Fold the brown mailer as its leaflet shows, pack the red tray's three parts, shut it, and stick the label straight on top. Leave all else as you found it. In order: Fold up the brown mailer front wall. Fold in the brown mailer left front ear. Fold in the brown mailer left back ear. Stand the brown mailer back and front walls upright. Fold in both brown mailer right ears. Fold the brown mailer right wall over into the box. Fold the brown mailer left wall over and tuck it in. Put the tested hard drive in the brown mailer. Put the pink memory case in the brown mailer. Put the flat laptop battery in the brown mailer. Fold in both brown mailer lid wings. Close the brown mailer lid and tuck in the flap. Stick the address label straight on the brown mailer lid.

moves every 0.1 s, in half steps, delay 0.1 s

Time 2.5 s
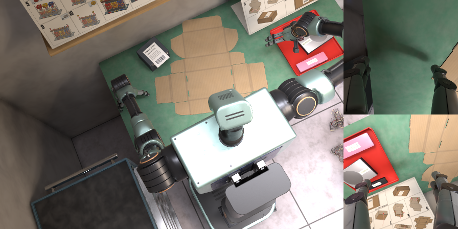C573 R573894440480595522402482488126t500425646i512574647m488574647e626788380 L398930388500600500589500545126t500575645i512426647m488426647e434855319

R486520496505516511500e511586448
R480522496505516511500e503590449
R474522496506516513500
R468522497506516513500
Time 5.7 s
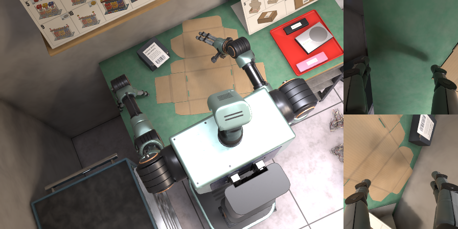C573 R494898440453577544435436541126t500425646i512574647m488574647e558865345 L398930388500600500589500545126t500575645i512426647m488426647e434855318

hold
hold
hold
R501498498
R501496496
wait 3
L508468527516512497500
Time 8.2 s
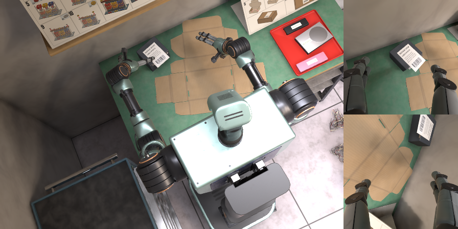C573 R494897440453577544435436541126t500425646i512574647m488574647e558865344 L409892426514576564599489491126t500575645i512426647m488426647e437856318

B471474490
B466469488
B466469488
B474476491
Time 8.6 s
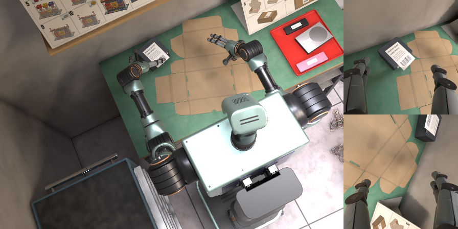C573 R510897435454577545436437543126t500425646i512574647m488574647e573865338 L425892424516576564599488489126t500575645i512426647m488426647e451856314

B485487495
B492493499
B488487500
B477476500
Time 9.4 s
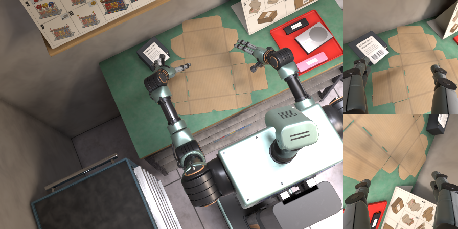C573 R539897426455577546436436544126t500425646i512574647m488574647e599865327 L453892416517576563599489487126t500575645i512426647m488426647e477856306

hold
hold
hold
hold
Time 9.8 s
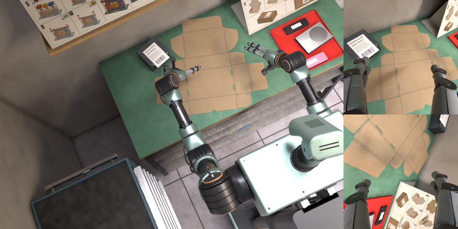C573 R544897424454577546437436544126t500425646i512574647m488574647e604865326 L459892414517576563599489487126t500575645i512426647m488426647e481855304

hold
hold
hold
hold
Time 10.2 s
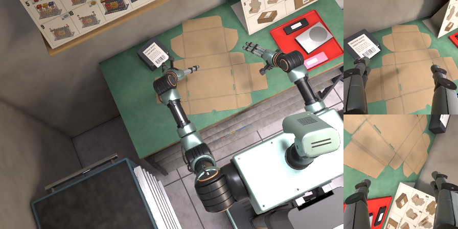C573 R545897423454576546437436544126t500425646i512574647m488574647e604865325 L459891413517575563599489487126t500575645i512426647m488426647e482856304

hold
hold
hold
R505506494e501508502 L505504494e501508502
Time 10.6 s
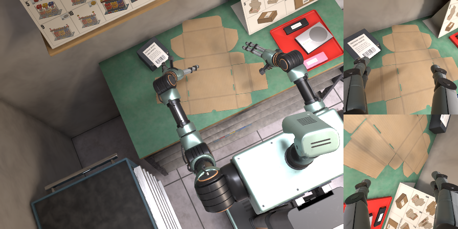C573 R543897424455577545436437544126t500425646i512574647m488574647e604865326 L458892414517576563599489487126t500575645i512426647m488426647e482856304

R503522497e499524502 L503520497e499522502
R501538498e499538502 L501538498e499536502
R498548501e499542502 L500550500e499542502
R500552500e498544501 L500552500e501542502
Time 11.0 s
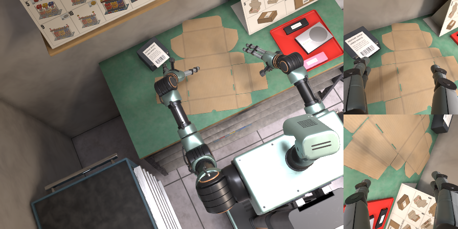C573 R544902424455577546437436544126t500425646i512574647m488574647e604870326 L459896414517576563599489487126t500575645i512426647m488426647e482860304

R499546498e499544502 L501546498e499542502
R501538498e499542502 L501538498e499540502
R501536498e499542502 L501536498e499540502
R501536498e499542502 L499536498e499540502
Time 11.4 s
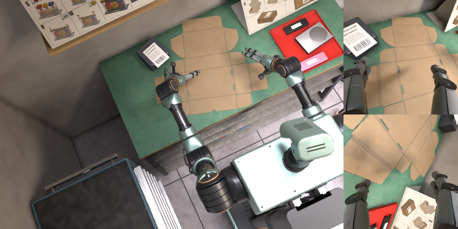C573 R544913424455577545436436544126t500425646i512574647m488574647e604879325 L459907414517576563599489487126t500575645i512426647m488426647e482869304

R501530498e499542504 L499530498e499540502
R499516498e499528504 L499516498e499528502
hold
R501498498
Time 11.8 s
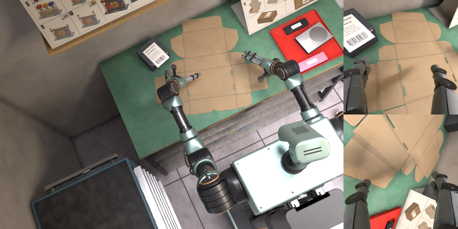C573 R544919424455577545436436544126t500425646i512574647m488574647e604887326 L459914414517576563599489487126t500575645i512426647m488426647e482877304

hold
hold
hold
Rt500509504i500495502m500495502
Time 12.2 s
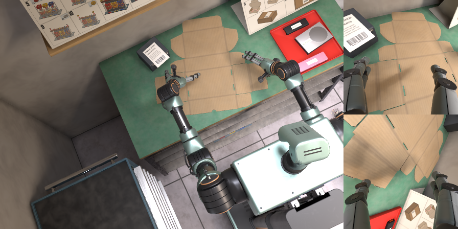C573 R544919424455577545436436544126t500425646i512574647m488574647e604887326 L459914414517576563599489487126t500575645i512426647m488426647e482877304

Rt500535510i500477508m500477508
Rt500568507i500454510m500454510
Rt500590490i500442506m500442506
Rt500580477i500459502m500459502
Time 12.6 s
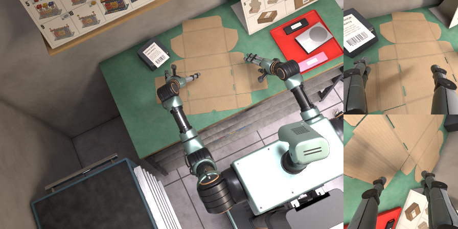C573 R544919424455577545436436544055t500472656i512545656m488545656e604887326 L459914414517576563599489487126t500575645i512426647m488426647e482877304

Rt500549478
hold
Rt500516490i500492499m500492499
R500500500i500491499m500491499 L502498499
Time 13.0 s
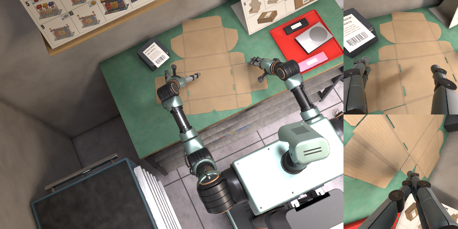C573 R544919424455577545436436544000t500520644i512523657m488523657e604887326 L459914414517576563599489487126t500575645i512426647m488426647e482877304

R499520517t500514490 L501518516
R498548542t500513490i500491499m500491499 L500548542
R497564553t500514489 L498564555
R497568551 L497568553
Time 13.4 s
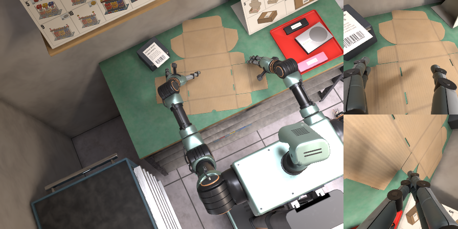C573 R544926429455577545436436544000t500520644i512523657m488523657e604887329 L459920419517576563598489487126t500575645i512426647m488426647e481875308

R498558536t500516487 L497558539
R500536515 L498536515
R500520500m500492499 L500520500
R501514496t500515487i500492499 L500514494
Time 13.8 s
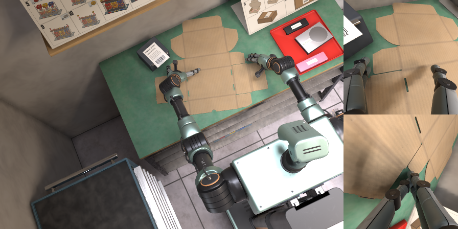C573 R543937436455577545437436544000t500520643i512523657m488523657e602885337 L458931427517576563598488487126t500575645i512426647m488426647e478868318

R501514496 L501512496
Rt500516486
Rt500518485
Rt500519483i500489499m500492500
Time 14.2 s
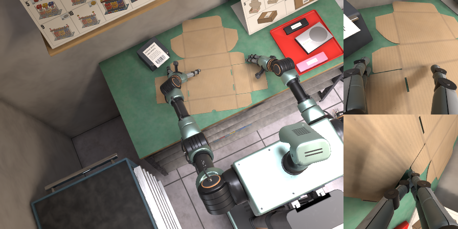C573 R543938436454576546437436543000t500521642i512525658m488524658e602885337 L458932426516575564599490487126t500575645i512426647m488426647e478867318

Rt500514487i500486499
R499504496i500485498m500492500 L503506495
R495502489t500517484i500483498m500492499 L507504489
R497502478t500517484i500481497m500491499 L516504476
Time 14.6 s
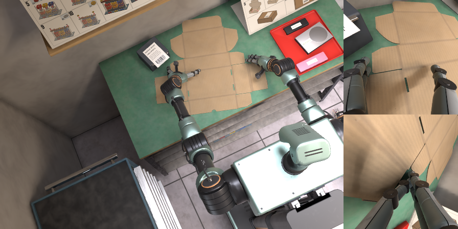C573 R543938436454576546437436543000t500521642i512524658m488525658e602885336 L458932426516575564599490487126t500575645i512426647m488425646e478868318

R512502457t500516485i500480497m500489499 L526502456
R528502441t500514486i500477496 L536502439m500503501
R535502437i500476495 L540502431
R533504444i500474494 L541502427m500504502
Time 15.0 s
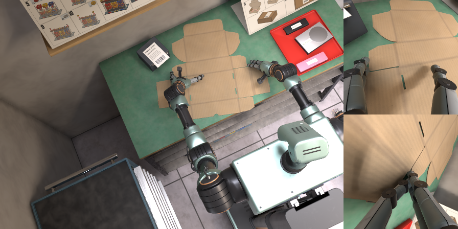C573 R546938428454576546437436543000t500519642i512523658m488523658e605887329 L463933418516575564599490487126t500575645i512426647m488423645e483875309

R526506456498500499500t500515485i500485498m500492499 L535502416m500504502
R521506466i500490499 L530502407m500505502
R518506469i500491499 L529504403
R515504466t500516484i500488499m500493499 L532504400m500505502
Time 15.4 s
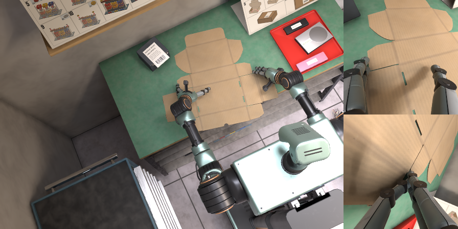C573 R551938420454576546437436544000t500518641i512523658m488522658e611887321 L470932400516575564599490487126t500575645i512426647m488425646e492884292

R514504464t500515485i500487498 L536504399
R510504472t500516485i500485497 L534504406
R501504489 L525504425
R495498504i500483497 L516496449
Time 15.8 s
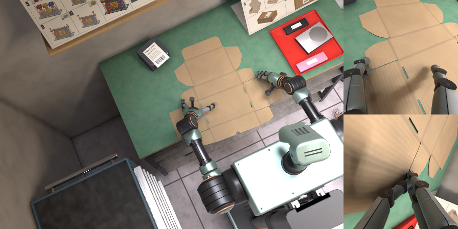C573 R553938414454576546437435544000t500518641i512522658m488522658e614887316 L476932381516575564599490487126t500575645i512426647m488426647e500887274

R494478508t500515486i500482497 L505476475
R498468507i500488498 L496464495
R499474504t500516485i500495500 L496474501m500499499
R502490499t500516486i500497500 L499490498m500497499
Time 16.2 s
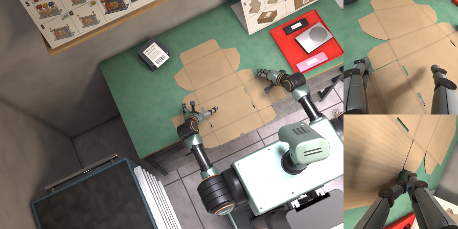C573 R552934416455577545437436544000t500517641i512519657m488521657e613887317 L477928377517576563599489487126t500575645i512426647m488429648e501887268

Ri500497500
Rt500517485i500494499
Rt500516486i500493499
hold
Rt500517485i500496500
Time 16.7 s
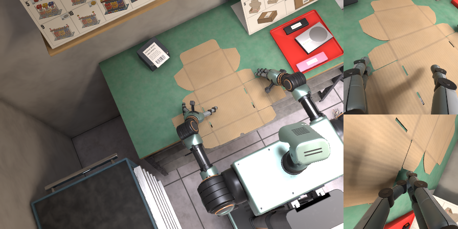C573 R552933416455577545437436544000t500518641i512520657m488521658e613887318 L477928377517576563599489487126t500575646i512426647m488426647e501887268

Rt500516486 L501498498
Ri500494499
Rt500517485i500493499
Rt500516486i500493499
R499498496 L500498500501502502500t500498500i500503500m500503500
R495490468498492501500t500517485 L485492513508512514500t500489500i500511500m500511500
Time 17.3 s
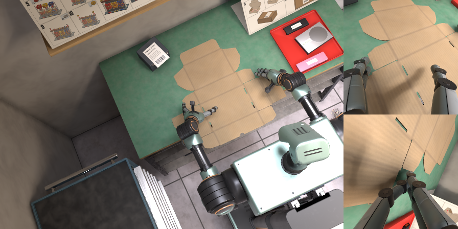C573 R552933416455577545437436544000t500517641i512521658m488521657e613887318 L477927377517576563599489487126t500575646i512426647m488426647e501887268

R488478435498482501500t500516485 L467486529520526532500t500488500i500512500m500511500
R485472415497478503500 L455482537527534540500t500490499i500511499m500510499
R483470409497476503500t500517485 L452480540528536544500t500493499i500511499m500510499
R485476410496476501500t500519484 L452480540528534544500t500494500i500512500m500511500
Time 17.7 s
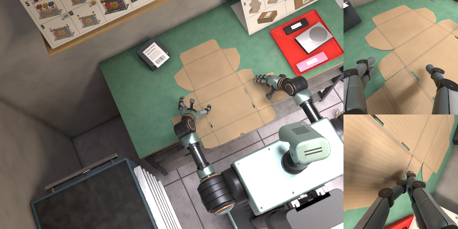C573 R550930405450577539433436538000t500517641i512521658m488521657e614887310 L471925382514571569595510471108t500563646i512439647m488438647e497888270

R485484410494474502500 L452480542528536544500t500494500i500512500m500512500
R489500409495474504500t500520483 L452482542528536544500t500494500i500506500m500505500
R494514410497476503500 L453482539528534544500t500493500i500504500m500504500
R497522409497476503500t500518483 L453480539528534544500t500492500i500502500m500503500
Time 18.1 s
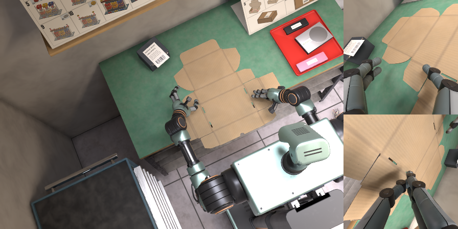C573 R547927386442577527428437527000t500517641i512521657m488520657e614884297 L461921392513560579576545454087t500556646i512452646m488451647e487887273

R497524407495476504500t500518484 L452478540528536544500t500498501i500506500m500506500
R495532416496480501500t500516485 L455482537528536544500t500501500i500501500m500501500
R494540425496484501500t500518483 L459488536527536542500t500497500m500501500
R495538449t500518484 L465514529523526533500t500489500i500507500m500508500
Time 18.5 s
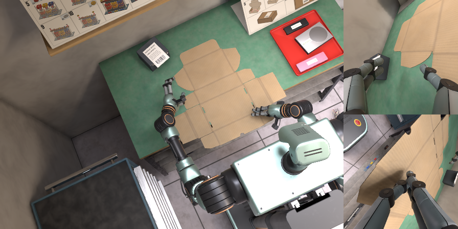C573 R546932367438577516425436517000t500518641i512521658m488521657e613880285 L451917401517547586544575450079t500551646i512455646m488454647e477884279

R499526482t500516485 L477544520513514521500t500498500i500499500m500500499
R501518498500498500500t500518484 L490542509505506511500t500500499m500499500
R504518499 L499518504m500496500
R504512499 L514500512502506506500t500501500
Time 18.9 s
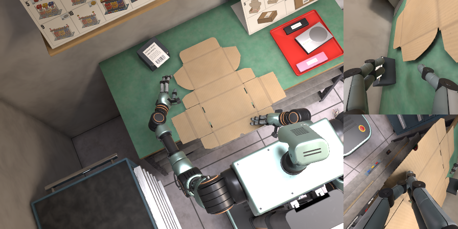C573 R545939360437577512425436515000t500518641i512521657m488521657e611878281 L445923406522541589524586455073t500546646i512456646m488456646e471881286

L532496528505512509500
Rt500519483 L541496538506516513500
R500500500t500518484 L541496540504516513500
L541496538504516513500
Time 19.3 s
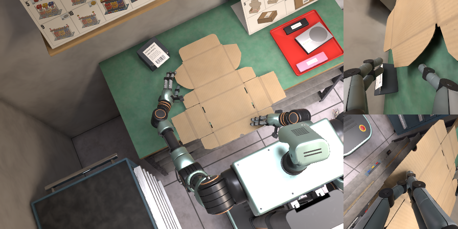C573 R545940360437577512425436514000t500518641i512521657m488521657e612878281 L450924411526539588516588456076t500547646i512454646m488454647e473880292

L540496536506516513500
L528496525505510509500
L511498509501504504500
Rt500519483
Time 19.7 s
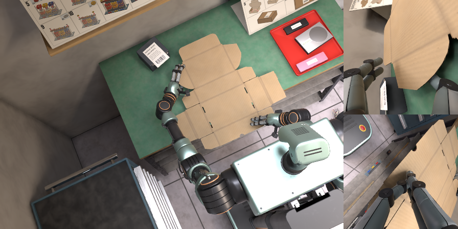C573 R545941360437577512425436514000t500518641i512521657m488521657e612878281 L458923418531539587504591458076t500547646i512454646m488454647e475878300

Rt500518484
hold
Rt500519483
R501492502t500518484
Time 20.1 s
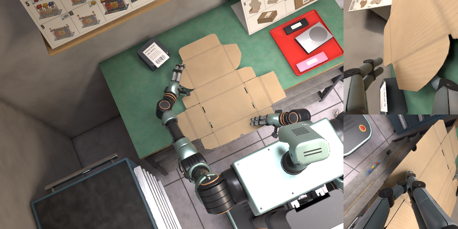C573 R545941360437577512425436514000t500518641i512521657m488521657e612878281 L458923418532539586503591458076t500547646i512454646m488454647e475878300

R499470509
R488460522501502502500t500519483
R472472544502506506500t500518484
R457488559503510510500
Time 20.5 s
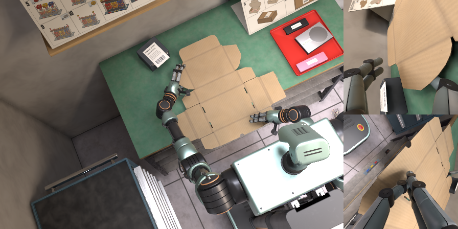C573 R543935364436576513425435515000t500518641i512521658m488521657e611879282 L458923418532539586503591458076t500547646i512454646m488454647e475878300

R451494567503510510500t500519483
R455500564501510510500t500518484
R461514556503510510500
R474526539502508508500t500519483
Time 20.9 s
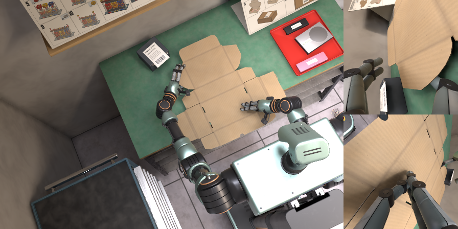C573 R533935378432571519431430519000t500518641i512521657m488521657e604883293 L458924418532539586503591458076t500547646i512454646m488454647e475878300

R487528519t500518484 Lt500499499
R499526502 L505492494504504505500
Rt500518483m500492499 L512482490515514516500
R501516498t500517484i500491499m500490499 L516474485525524526500t500499500
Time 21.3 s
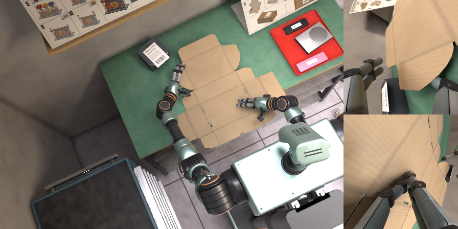C573 R530938382430568522435427520000t500518641i512523658m488522658e603885298 L459922418533538587499592461076t500547645i512454646m488454647e475878300

Ri500489499m500488498 L516472483528528531500
Rt500517485i500487498m500487498 L515470481528528531500
Rt500516486i500486498m500485497 L518466478528528531500
Ri500484497m500484497 L520466475528530529500t500498501
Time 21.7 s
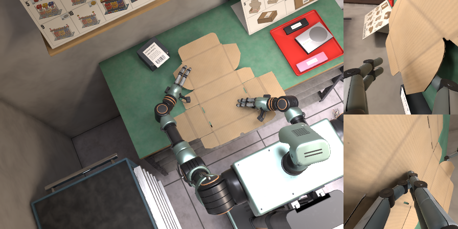C573 R530938382430568522435426520000t500520639i512523658m488523658e603885298 L463916414543528586473595483077t500548645i512454646m488454647e474879297

Ri500484498m500481497 L520464471529532527500
Ri500483497m500480497 L519462467529532527500
Rt500513487m500479496 L521462460527534527500
Rt500514487i500480495m500480496 L520464456525534528500t500497500
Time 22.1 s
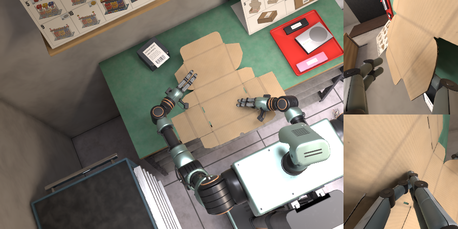C573 R530938382429567522435426520000t500520640i512522658m488523658e603885298 L467909407557520580453588511077t500548646i512454646m488454647e472880293

Ri500480495m500478495 L523468451525534528500
Rt500513488i500480494m500479494 L524470449525534528500
Ri500479494m500475492 L525470444524532530500t500497500
Rt500514488i500477494m500472490 L531472438524530532500
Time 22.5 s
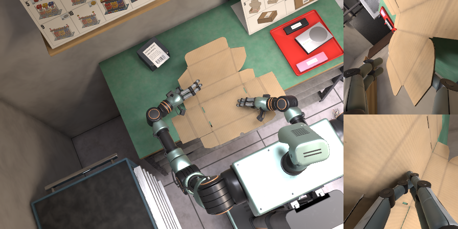C573 R530938382429567522436426520000t500520639i512520657m488520657e603885298 L472902396571520568442572540077t500548646i512454646m488454647e470880289

Rt500513489i500476494m500470489 L537480428523528535500t500496500
Ri500474493m500471490 L542488418521522535500
Rt500513488m500470491 L544496411519514534500
Ri500473493m500470491 L547508408519510534500
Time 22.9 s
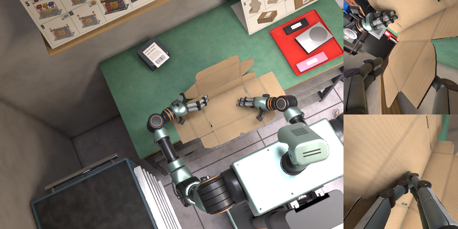C573 R529938382429567522436426520000t500521639i512519656m488518656e603885298 L479899380576528559436547560076t500547646i512454646m488454647e470883277

Ri500473493m500469491 L546520411518508532500
Rt500513487i500471492m500468490 L545532415518506530500
Ri500471492m500467490 L542540418517504528500
Rt500514486m500464488 L538526426513498521500
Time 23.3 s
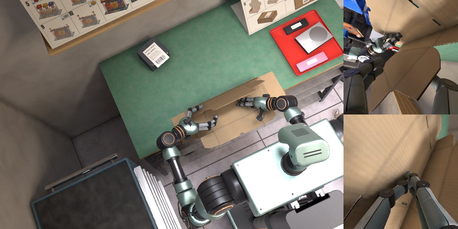C573 R529938382429567522436426520000t500520640i512518657m488518656e603885298 L488905361571538560430523568075t500547646i512454646m488454647e475884255

Rt500514487i500470492m500464488 L532484434500486506500t500498500
Rt500515486i500469492 L528440441489476493500
Rt500514486i500468491m500464488 L526418448485472486500
Rt500515486i500463487m500463487 L522428462487478485500
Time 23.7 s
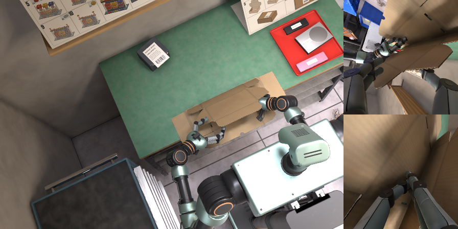C573 R529938382429567522436426519000t500519640i512518657m488517657e603885298 L494899347562541567422521559075t500546646i512454646m488454647e477877233

Rt500515487i500463486m500462487 L513460481493488490500t500499500
Rt500514487i500463486 Lt500501500
Rt500514488i500463486m500462487 Lt500502500
Rt500514487i500463486m500462486
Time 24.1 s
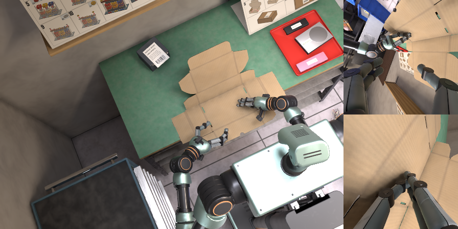C573 R529937382429567522436426519000t500517640i512515657m488515657e602885298 L496892343559541570419528551074t500545646i512454646m488454647e471869223

Ri500462485 L503498503
Ri500461484m500461485
R511518495 L507508502495494489500
R510502497i500460483m500461484 L518524499485482463500
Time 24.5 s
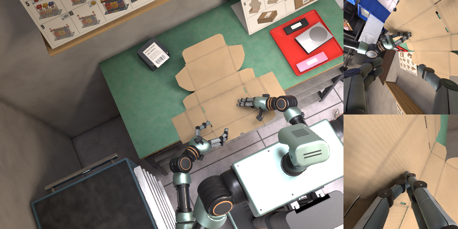C573 R529937382429567522436426519000t500517640i512514656m488514657e602885298 L496892343559540570419529551075t500547646i512454646m488454647e471869223

R506494500497486490500i500460483m500461484 L530536495476472442500
R496496507498464486500t500516486i500483496m500475492 L534540494473468433500
R486500517499446484500t500520483i500501501m500498500 L533540492473468433500
R481502520499440484500t500521482i500504501m500505501 L531540493472470435500
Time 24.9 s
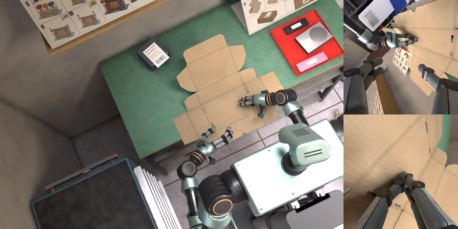C573 R529936383431571510429430509000t500515641i512510656m488508655e602886303 L502899342558528576432568527076t500547646i512454646m488454647e485872221

R477500522499438484500t500519484m500506501 L529540491472470435500
R477496522499438484500t500517486i500498500m500503500 L529540491474470435500
R482498516500450487500 L532542488473468433500
R492508507500474494500t500515487i500497500 L533540490471468433500
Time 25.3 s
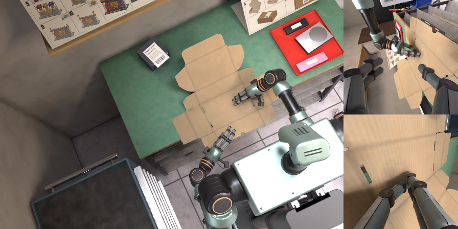C573 R524936388441579482425438476000t500519639i512518657m488517657e594887324 L508907340551517584469595499076t500547646i512454646m488454647e503872221

R500516500t500514487 L533538490471468433500
R503522497m500501500 L528534489474470437500
R503524495t500513488m500498500 L523544493477474444500
R501524496t500512489i500492498m500496500 L518564497483482459500
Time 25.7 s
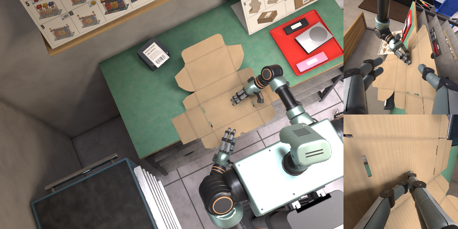C573 R524937388442579478427438471000t500521639i512521658m488520657e591885330 L514916338538513592520596478076t500547646i512454646m488454647e520869223

Rt500510490i500490497m500494500 L509584503491488476500
Rt500512490i500488496 L502598506
R498522494500500494500t500510491i500486495m500486496 L490584522
Rt500511491i500489496m500484495 L475546549
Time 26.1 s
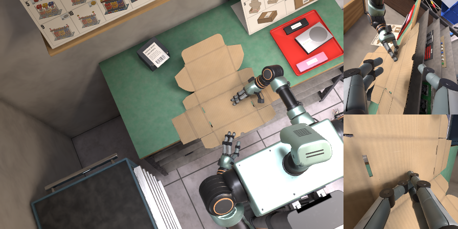C573 R524937388442578478427438471000t500521639i512521657m488521658e592886330 L516934339533513594536590475076t500547646i512454646m488454647e522872229

Rt500513489i500488497m500484495 L471496557
Rt500509493i500487497m500487496 L482454537
Rt500510492i500486497m500484495 L492428515496500499500
Rt500508494i500484497 L491420517490498495500
